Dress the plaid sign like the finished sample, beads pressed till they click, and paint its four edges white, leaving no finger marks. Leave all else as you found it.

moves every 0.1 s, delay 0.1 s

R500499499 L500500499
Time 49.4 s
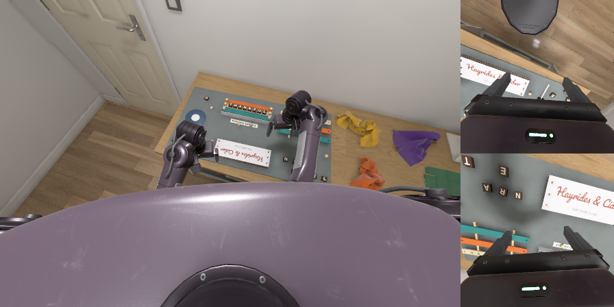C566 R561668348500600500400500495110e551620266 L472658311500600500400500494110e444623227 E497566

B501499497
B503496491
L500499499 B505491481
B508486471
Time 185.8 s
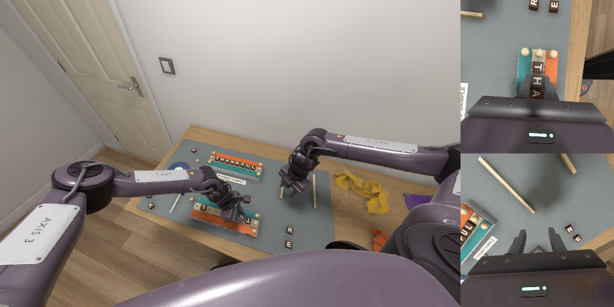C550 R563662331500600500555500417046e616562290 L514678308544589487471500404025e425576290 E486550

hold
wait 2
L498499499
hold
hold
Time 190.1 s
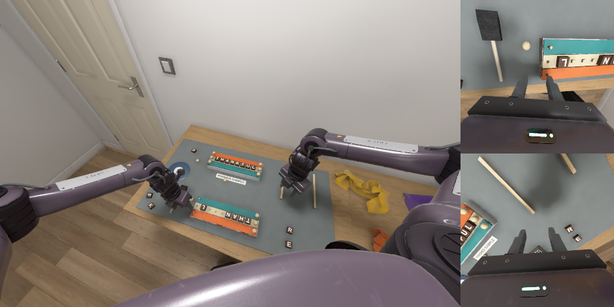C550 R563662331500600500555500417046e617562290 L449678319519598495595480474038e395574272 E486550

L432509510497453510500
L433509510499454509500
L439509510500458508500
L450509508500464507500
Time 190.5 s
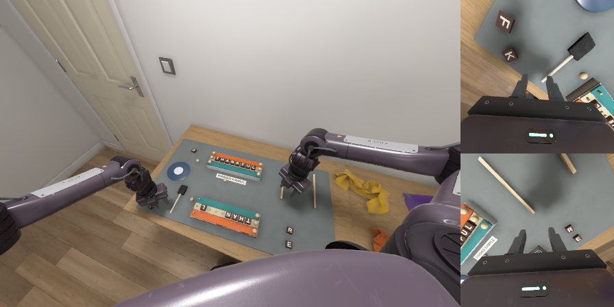C550 R563662331500600500555500417046e617562290 L419683324507600498589495545038e390576265 E486550

L470508504501478505500
L489506501501492502500
L498503499
hold
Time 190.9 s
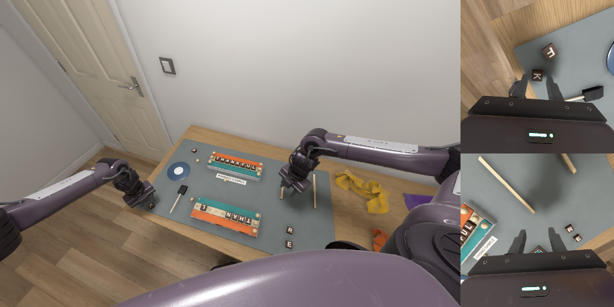C550 R563662331500600500555500417046e617562290 L405687326500600500568500573038e390578264 E486550

hold
hold
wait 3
L501499499
hold
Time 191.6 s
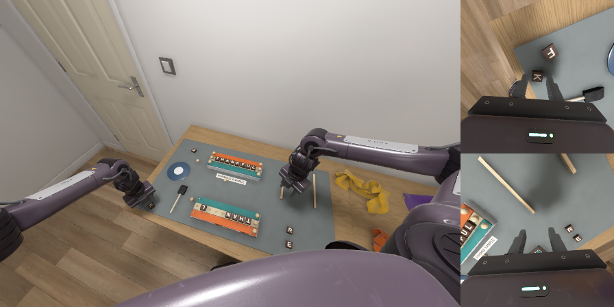C550 R563662331500600500555500417046e617562290 L405687326500600500568500573038e390579264 E486550

hold
hold
L501507498
L502514498
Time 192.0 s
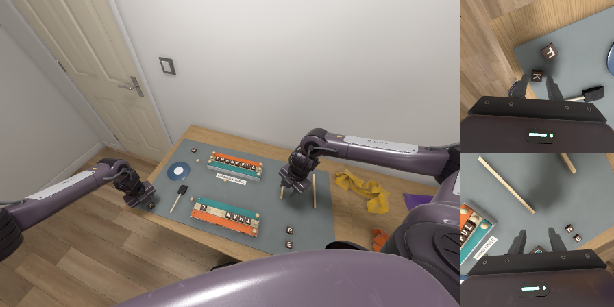C550 R563662331500600500555500417046e617562290 L405687327500600500568500573038e390579264 E486550

L502514498
L501510498
L500505498
L500501499
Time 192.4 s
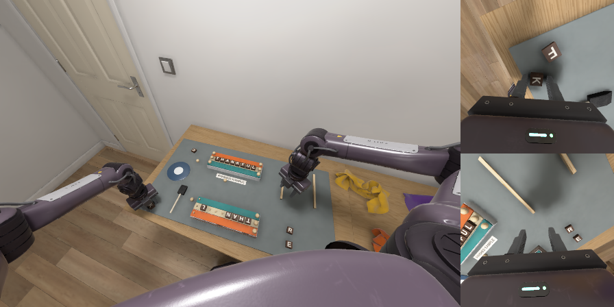C550 R563662331500600500555500417046e617562290 L406693326500600500568500573038e392581265 E486550

hold
L500499499500500500462
hold
hold
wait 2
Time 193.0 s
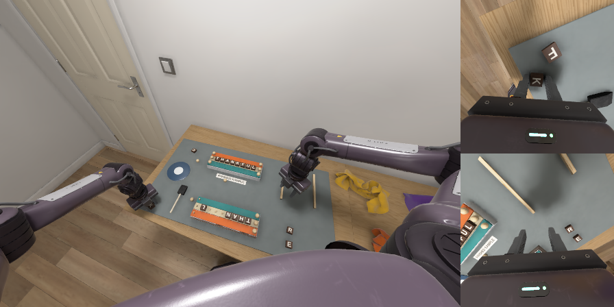C550 R563662331500600500555500417046e617562290 L406693326500600500568500573026e392582266 E486550

hold
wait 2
L500491498e498493502
L502483498500502500500
L510478497500510500500
